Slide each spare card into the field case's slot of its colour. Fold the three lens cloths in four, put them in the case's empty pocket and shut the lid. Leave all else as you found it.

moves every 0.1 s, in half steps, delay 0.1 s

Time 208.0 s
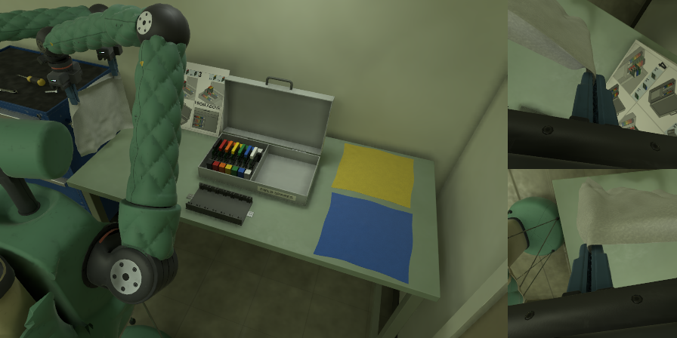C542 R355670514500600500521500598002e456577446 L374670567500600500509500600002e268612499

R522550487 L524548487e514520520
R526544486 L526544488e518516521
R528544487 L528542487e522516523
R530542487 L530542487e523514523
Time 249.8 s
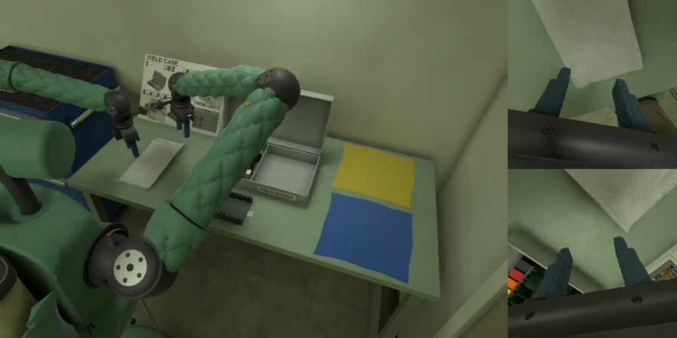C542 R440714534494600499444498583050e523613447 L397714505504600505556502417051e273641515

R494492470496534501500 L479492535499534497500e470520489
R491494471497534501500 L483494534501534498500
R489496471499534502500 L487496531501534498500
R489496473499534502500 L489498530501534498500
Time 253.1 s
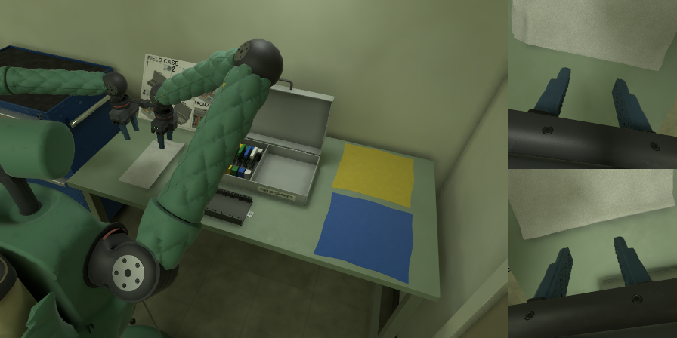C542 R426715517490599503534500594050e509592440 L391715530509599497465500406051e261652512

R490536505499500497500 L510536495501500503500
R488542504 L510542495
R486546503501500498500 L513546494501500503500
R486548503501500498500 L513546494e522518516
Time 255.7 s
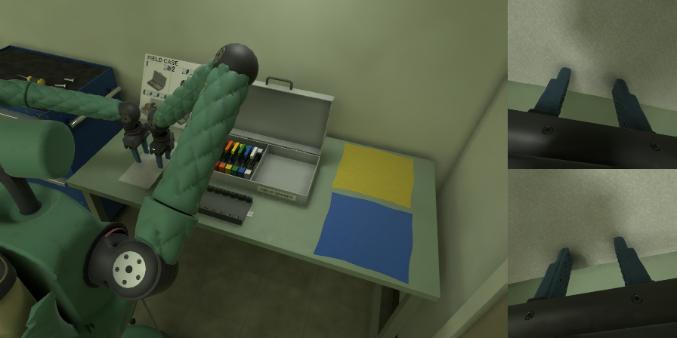C542 R420742520493600502535501594050e496602457 L396743529507600498466501406051e270661518

R501504498 L501504496
R501504498 L503504497
R501502496 L503504499
R501504496 L501504498
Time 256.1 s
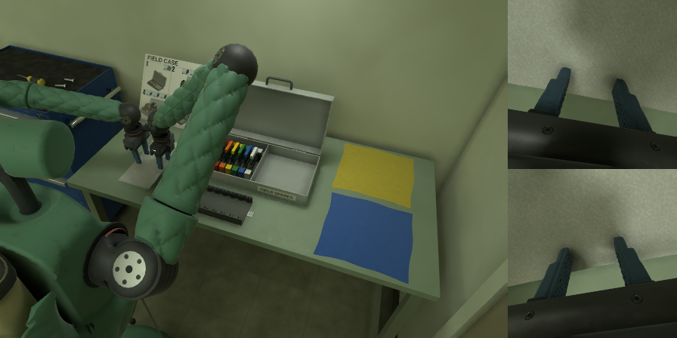C542 R420744520493600502535500594050e495603458 L396744529507600498466501406051e270662519

L501504498
R501502498
hold
hold
R501500498500500500490 L501504498500500500490
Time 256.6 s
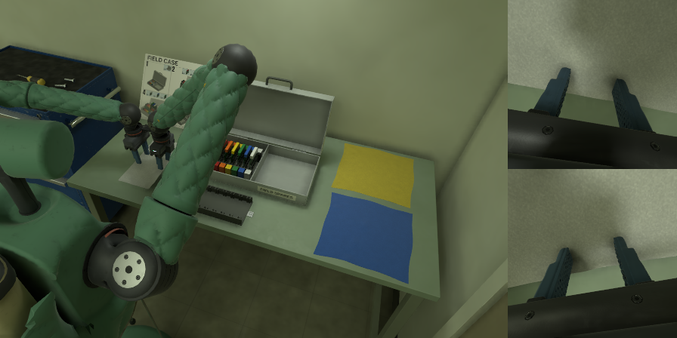C542 R420744520493600502535500594050e495603458 L396744529506600498466500406051e270662519

R501502498500500500490 L501504498500500500490
R501502496500500500490 L501502498500500500490
R501502496500500500490 L501502498500500500490
R501502496500500500490 L501502498500500500490
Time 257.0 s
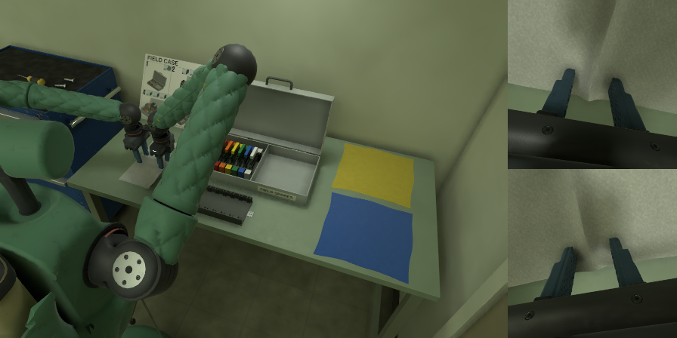C542 R420744520493600502535500594039e495603458 L396744529506600498466500406042e270662519

R501502496500500500490 L501504496500500500490
R501502496500500500490 L501502496500500500490
R501504498500498500490 L501502498500500500490
R501502498500498500490 L501502498500500500490
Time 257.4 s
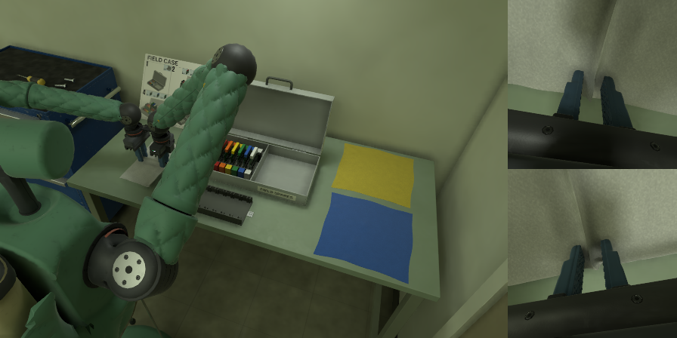C542 R420744520494600502535500594020e495603458 L396744528506600498466500406015e271662519

R501502498500500500490 L501504498500500500493
R501502496500500500494 L501504498500500500493
R501504496499500502494 L501502498
hold
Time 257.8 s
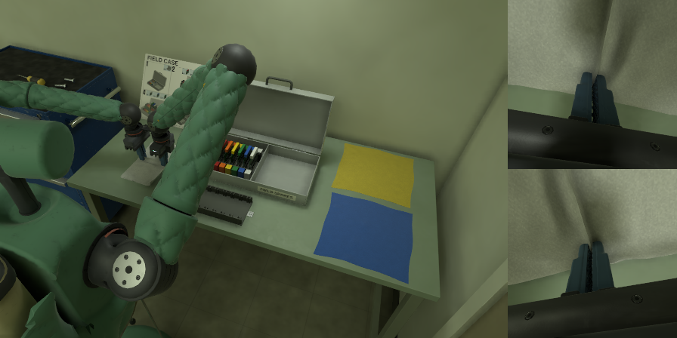C542 R420744520494600502534500594002e495603458 L396744529506600498466500406004e270662519

hold
R501502498
L501504498
hold
R501504496
L501502498
hold
hold
R501502498
L501504498
hold
hold
R501504496 L501502498
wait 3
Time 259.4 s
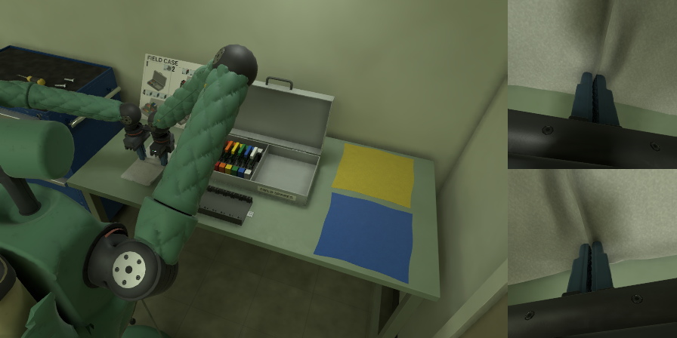C542 R420744520493600502534501594002e495604458 L396744529506600498466500406004e271662519

R501502496 L501504498
hold
hold
R501504498 L501502498
hold
hold
R501502496 L501504498
hold
hold
R501504498
L501502498
hold
hold
R501502496 L501504498
hold
R501504498
hold
L501502498
hold
L501504498
R501502496
hold
hold
R501504498 L501502498
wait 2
R501500496 L501498498
R501494496503500499500 L501494498
R501488498 L501488498501498498495
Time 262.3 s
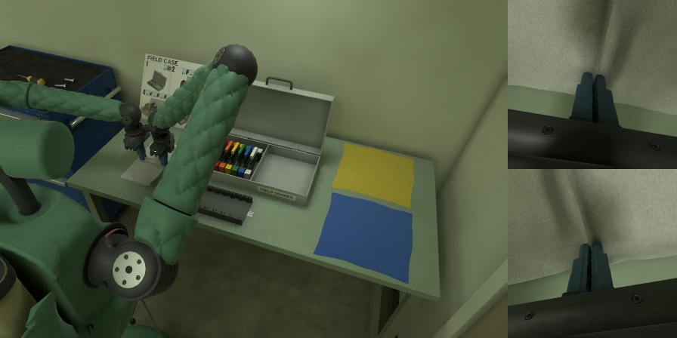C542 R420744520493600502534501594002e495604458 L396744529506600498466500406003e271662519

R499480496 L499480496
R499476496 L499474496
R501474496 L501474496
R503476499 L501476496499502502500
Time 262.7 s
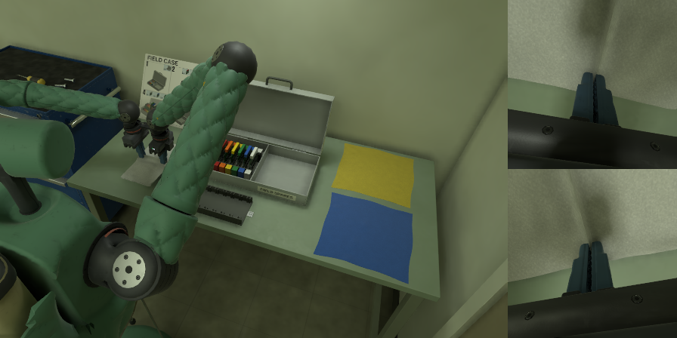C542 R420741520494600503534499594002e495601457 L396740529507600498467501406002e269661518

R503476499 L503476499
R501476498 L503476499
R499476497 L501476498
R499478496 L499478497
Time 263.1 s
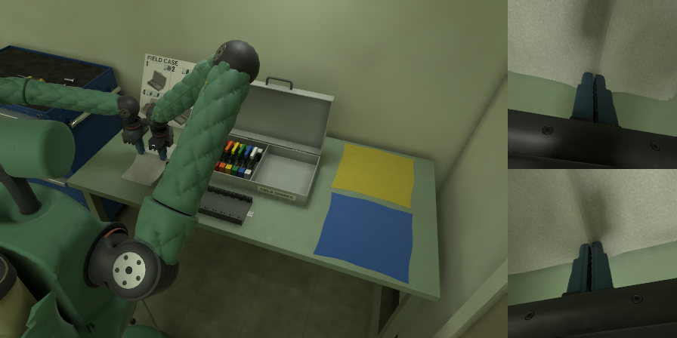C542 R420736520494600503534499594002e496599454 L396736529507600497466500406002e269659518

R501480496 L501480498
R501484498 L501484496
R501488498 L503488497e508492503
L501492498e506496502
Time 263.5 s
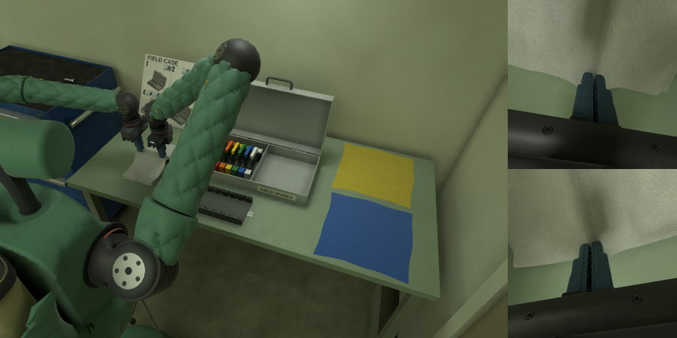C542 R420733520494600503534499594002e497598453 L396733528507600497466500406002e269658518

hold
hold
hold
R503500499 L503500499502500501523
R503504499 L503504497
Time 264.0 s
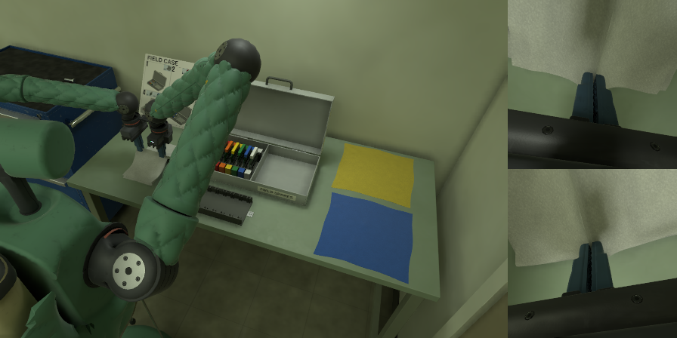C542 R420733520494600503534499594002e497597452 L396732529507600497466500406002e269657517

R501510496 L503510497
R501512496 L501512498
R501514498 L501514498
R501514498 L503514499
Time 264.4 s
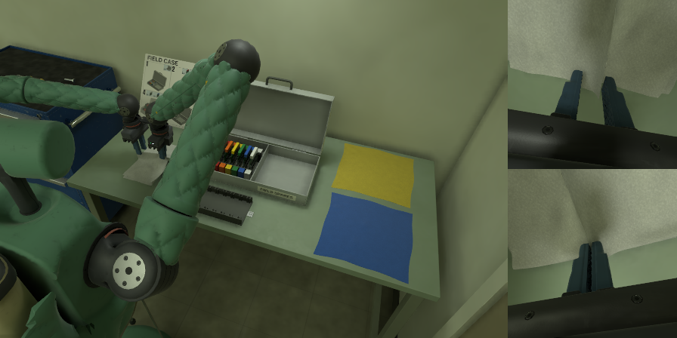C542 R420735520494600503534499594002e497598453 L396735529506600498466500406025e270658518

R501516498 L503516497
R501514498 L503514499
R501514498 L503514499
R501514496 L503514499
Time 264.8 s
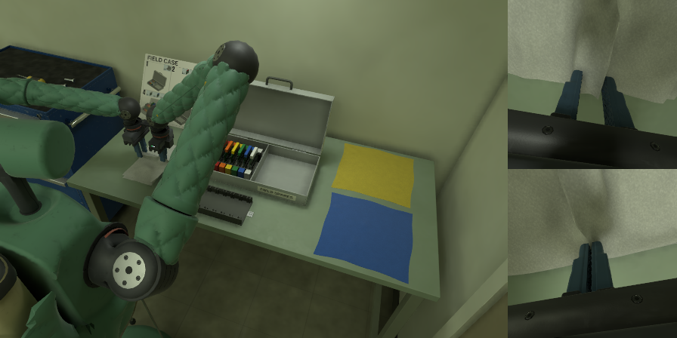C542 R420739520494600503534499594002e496600455 L397739529506600498466500406025e270660518

R501514496 L501514496
R501512498 L501512496
R501508498 L503508499
R501504498 L503506499
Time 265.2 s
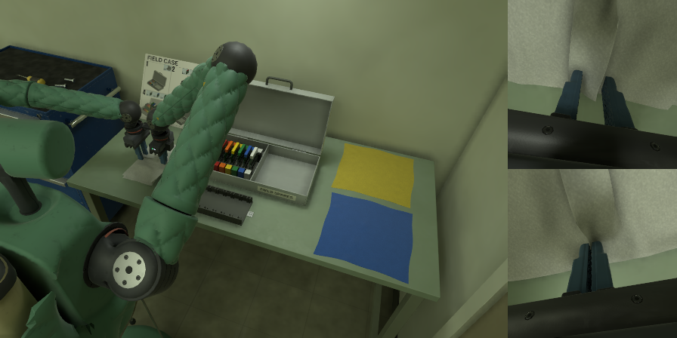C542 R420742520494600503534499594002e495601457 L397742529506600498466500406025e270661519

R501502496
hold
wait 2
L501498498
L501500498
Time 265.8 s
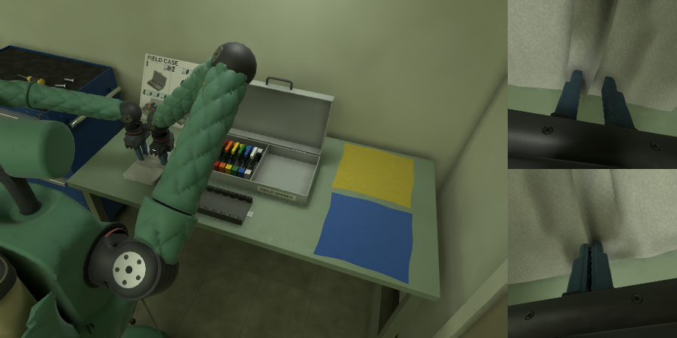C542 R420743520494600503534499594002e495602457 L397743529506600498466500406025e271662519

L501502498
L501504496
L501504496
L501502496
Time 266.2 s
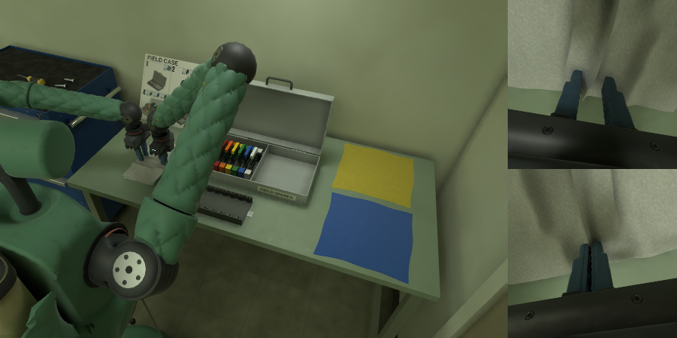C542 R420743520494600503534499594002e495602457 L397743529506600498466500406025e271662519

L501502496
L501504496
hold
L501502496498500499500
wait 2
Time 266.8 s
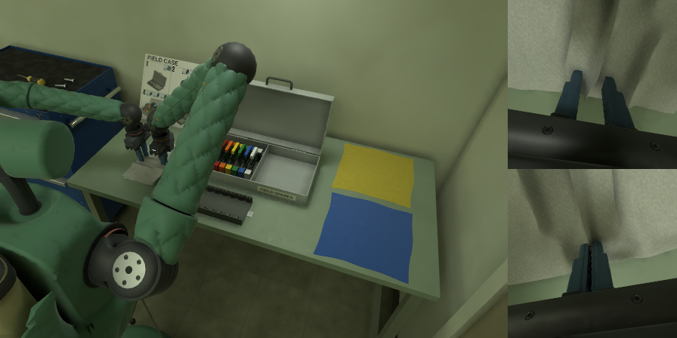C542 R420743520494600503534499594002e495602457 L397744529507600499466501406025e271663519

L501504496500500500490
L501504496500500500490
L501502496498500499490
L501504496498502499492
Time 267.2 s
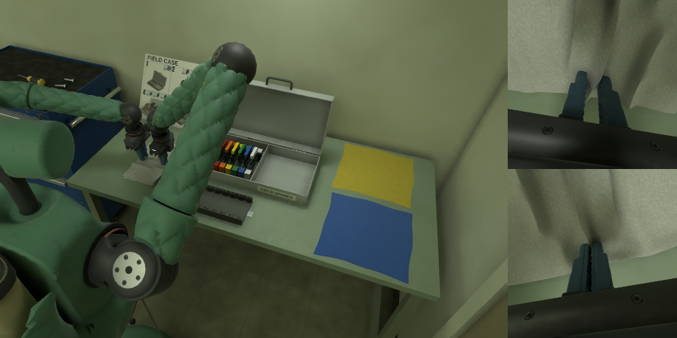C542 R420743520494600503534499594002e495602457 L397744529507600499466501406015e271663519

L501504496497502501492
hold
hold
hold
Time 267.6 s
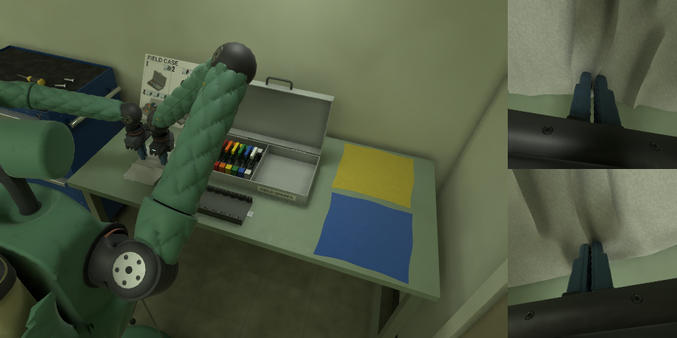C542 R420743520494600503534499594002e495602457 L397744529507600498465500406006e271663519

hold
hold
hold
hold
hold
L499502496
L499504496
hold
hold
hold
L501504496500498500500
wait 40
R501492498 L499498496
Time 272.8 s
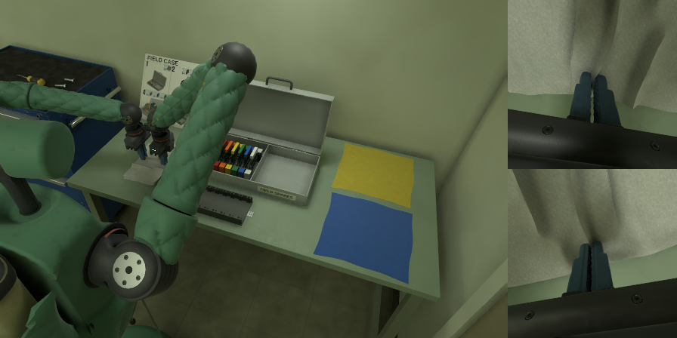C542 R420743520494600503534499594002e495602457 L397744529507600499466501406006e271663519

R501486498 L499494496
R501480498 L499486497498500499495
R501476498 L501478498
R501474496 L501474496
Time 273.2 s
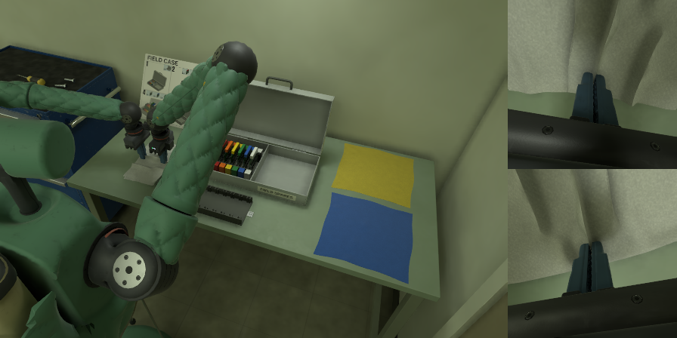C542 R420740520494600503534499594002e495601456 L397742529507600498466500406002e270663519

R501474496 L501474496
R501474498 L501474496
R501474498 L501474498
R501474498 L501476498
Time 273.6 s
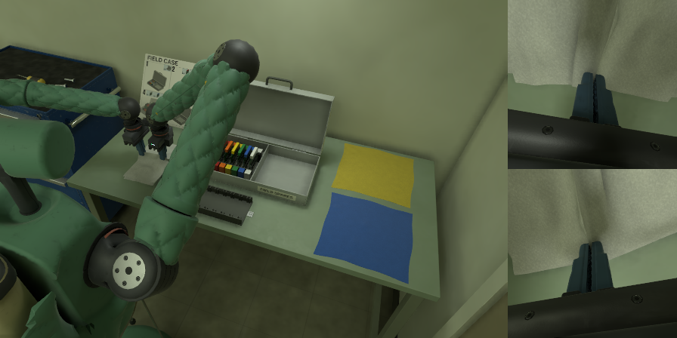C542 R420735520494600503534499594002e496599454 L397738529507600498466500406002e270661518

R501474498 L499476497
R501478498 L499480497
R501486498 L501486496
R503492499
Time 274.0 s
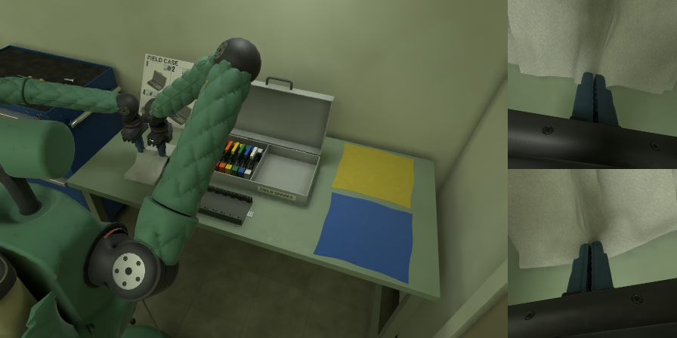C542 R420731520494600503534499594002e497597452 L397734529507600498466500406002e269660518

hold
L501496498
L501496498
R499496496500500500540 L501496498502500501540
R499496496500500500540 L501498498502500501540e509496503
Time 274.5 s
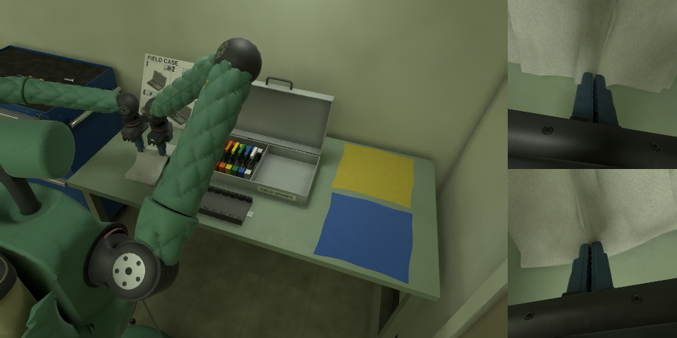C542 R420731520494600503534499594002e497597452 L397733529507600497466500406002e269660518

R501498496500500500540 L501498496500500500540e509496503
R503498499500500500540 L501496496500500500540e505504504
R501498498500500500540 L501496498500500500540
R501498498500500500534 L501498498500500500533
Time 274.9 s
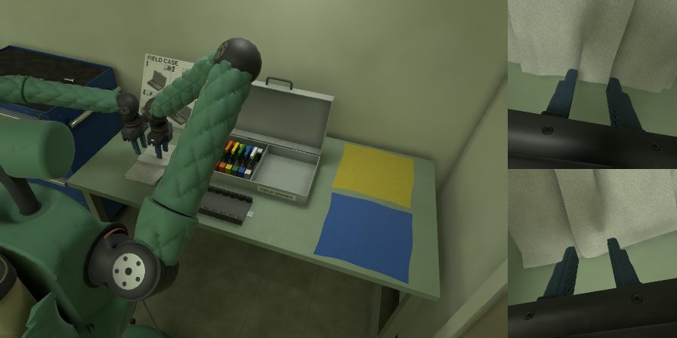C542 R420731520494600503534500594043e497597452 L397733529507600498466500406044e269658518

hold
hold
R501496496 L501494498
R504492495 L498480499
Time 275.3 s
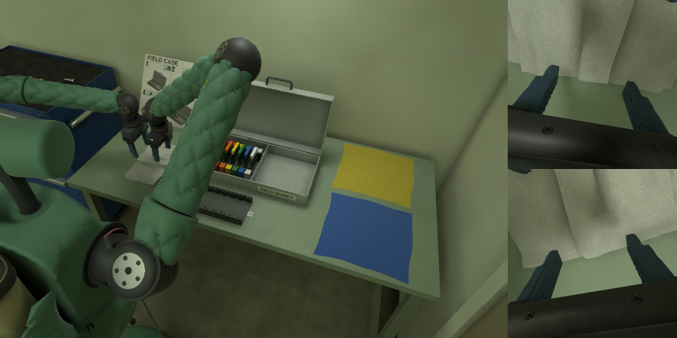C542 R420731520494600502534500594077e497597452 L397733529507600498466500406077e269659518

R508486495499500502500 L494466500
R513472494499498502500 L487456500502498501500
R517462495500494500500 L484456498501494503500
R518464502502482501500 L483464494499484502500
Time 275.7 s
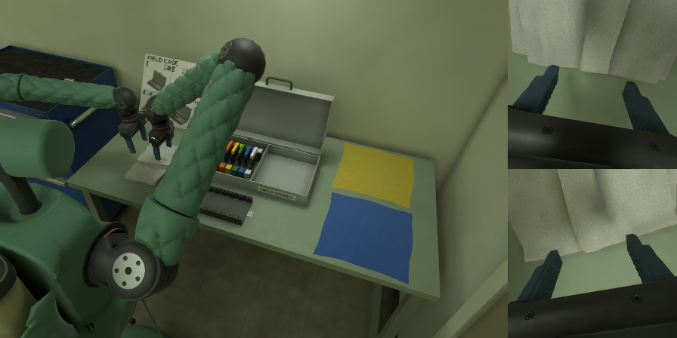C542 R422727520493600502533500594077e500596450 L395727529507600499467501406077e267657516

R517474511502472501500 L483474488500472500500e484492490
R517486517499466502500 L486484485501466498500e487490489
R514490520499464502500 L487490483500464500500
R513492522500464500500 L490492481500464500500
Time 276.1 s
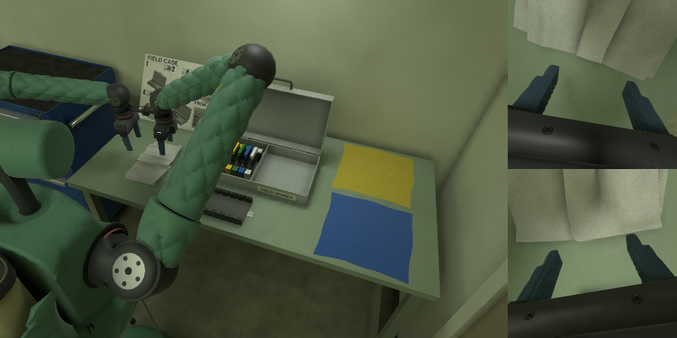C542 R425723522492600501514500599077e506598448 L391723527507600500486501401077e264654514

R511492523500464500500 L491492478500464500500
R507494522500464500500 L492492476501464498500
R506494524500464500500 L494494475501464498500
R504494525502464501500 L499494474500466500500
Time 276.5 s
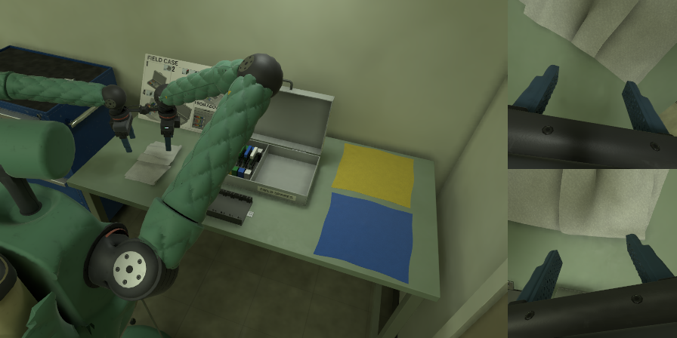C542 R427722527492600498488501599077e511605450 L389722523508600502512501401077e261654512

R504496525501466503500 L502494475498466499500e508492503
R500498523499466502500 L505496474500464500500e507494505
R496498524500464500500 L507496475500464500500e512496507
R491498524501464498500 L509500476500464500500e514500509
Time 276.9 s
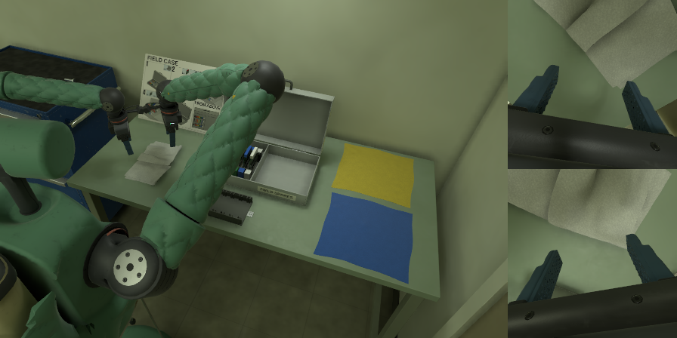C542 R427722533492600496464501593077e513612453 L389721519507600504536501407077e260652511

R488500521503464499500 L513500477500466500500e519496511
R485502518502466501500 L514502478499466502500e524496515
R484504515500466500500 L518502479499464502500e528496516
R484502515501466498500 L519504481499464502500e530496517
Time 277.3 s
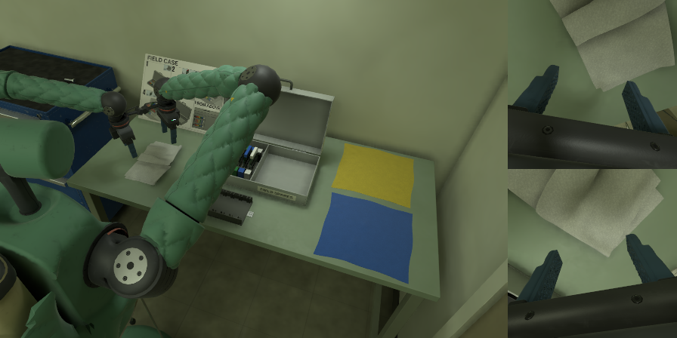C542 R424722538493600495442500581077e512617458 L392722515506600505558501419077e264650513

R481504510503464499500 L521506482497466501500e532498518
R478504509503464499500 L522504485497466501500
R478506507502466501500 L522504487500466500500
R478506507502466501500 L523506489500466500500
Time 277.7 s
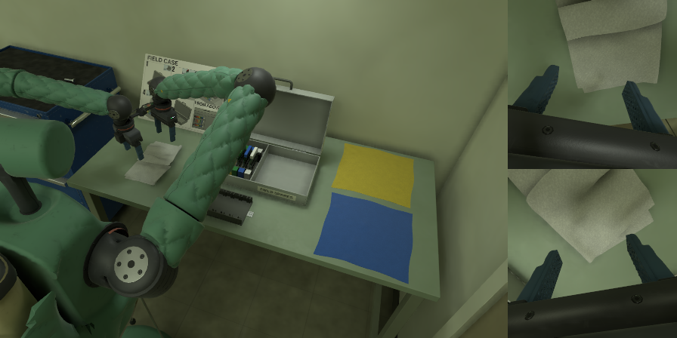C542 R420724541496600494423500564077e509621462 L396724512503600505577500436077e270648516

R479510505503466499500 L523508489497464501500
R478514503503464499500 L524514492497464501500
R480522501503466499500 L521524495499468502500e536504517
R485536499503476499500 L517536495500476500500
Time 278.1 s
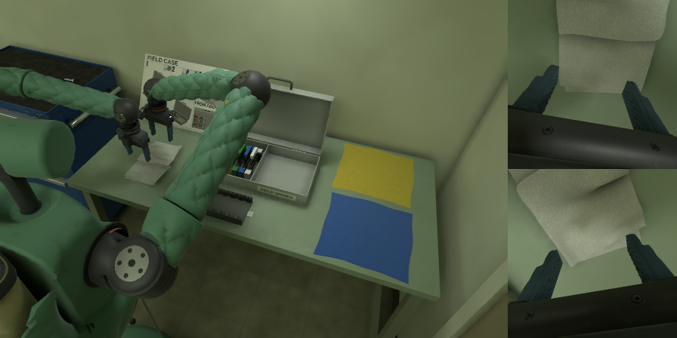C542 R416727542498600495410500543077e506625466 L400727510502600504590500457077e276648519

R491546495503488499500 L511544498498486499500
R498546495502496501500 L504546499
R498542495502498501500 L503542499
R499532496 L503532499499500502500
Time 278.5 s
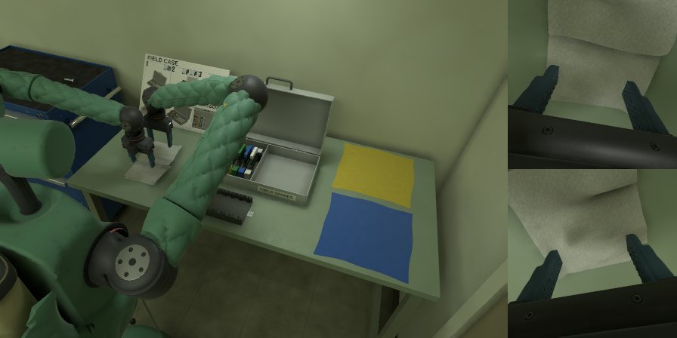C542 R414736542498600496406500534077e504630469 L402736510501600503594500465077e280651521

R499520496 L501522498
R501510496 L501512498
hold
hold
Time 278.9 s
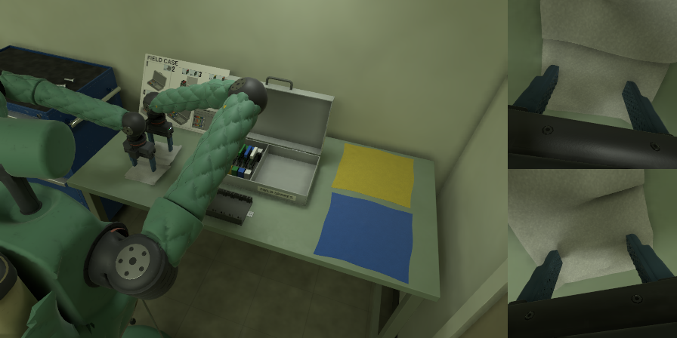C542 R414741542499600496406500534077e504633470 L402741511500600503594501465077e281654522

hold
R503504499 L501502496
R503508499 L500508494
R503512499 L501510492
R502510501 L501510492e505506504
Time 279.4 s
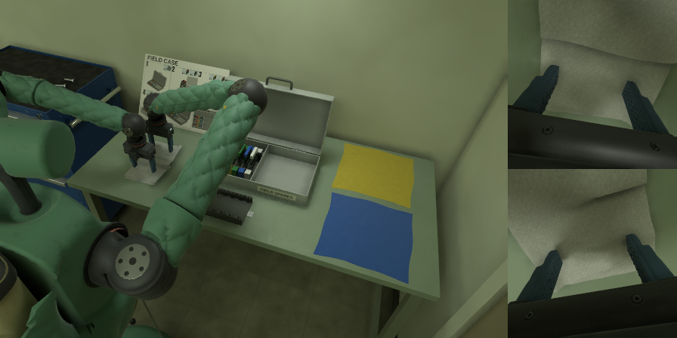C542 R414742542499600496406500534077e504634471 L402742510500600503594501465077e281655523

hold
hold
R501496496
hold
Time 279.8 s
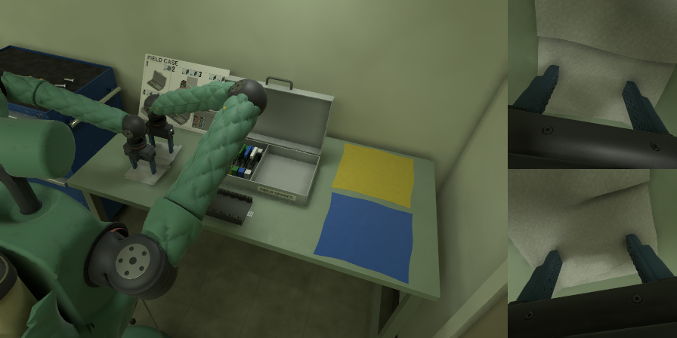C542 R414743542499600496406500534077e504635471 L402743510501600503594501465077e282655523

L501498498
R501498498
R501500498 L501500498
L501500498
R501500496 L501500498
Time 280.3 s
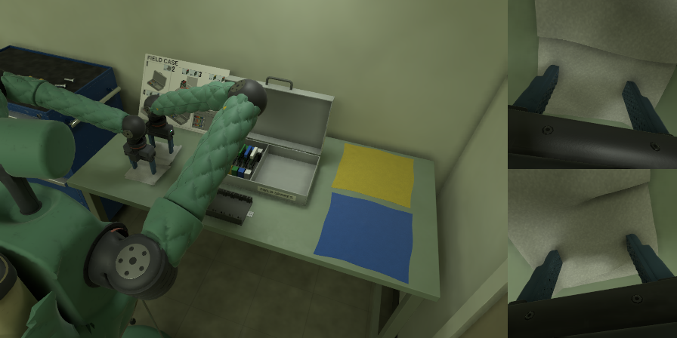C542 R414744542499600496406500534077e504635471 L402744510500600503594501465077e282655523

L501500496
R501500498 L501502496
R502500501
R504500501 L500500494
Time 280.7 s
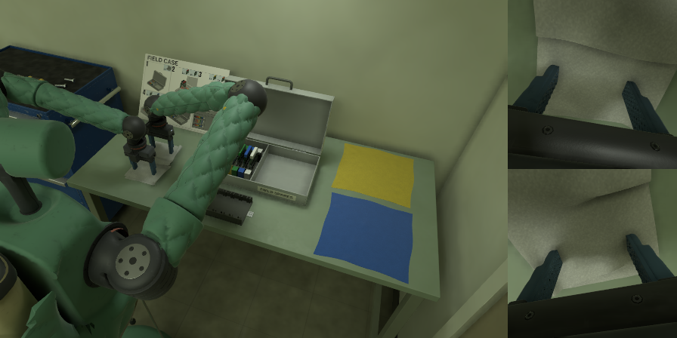C542 R414744542498600496406500534077e504635471 L402744510501600503594501465077e282656523

R505500504 L499502491
R504500506 L498500489
R504500508 L497500486
R505500508 L497500486
